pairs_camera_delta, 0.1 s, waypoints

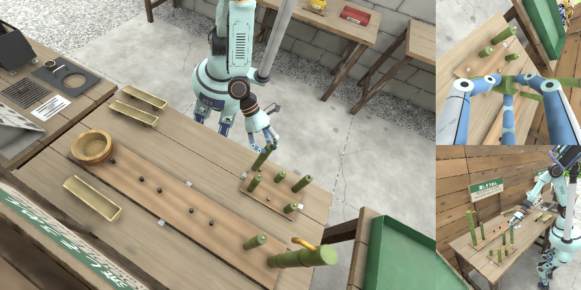R 191 6 777, 48 80 37, -26 53 -80, 27, tips 0 -22 146, 17 10 145, -20 11 146. Base. Camera 891, 11 -53 -84

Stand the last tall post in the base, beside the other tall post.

position x=-67 y=+16 z=-23 rotation rx=-0.4 ry=+1.3 rz=+2.2 grip=-15 thumb thumb_x=+0 thumb_y=+12 thumb_z=-5 index index_x=-12 index_y=-7 index_z=-6 middle middle_x=+14 middle_y=-10 middle_z=-8 | base forward=+0 left=+0 turn_left=+0.0
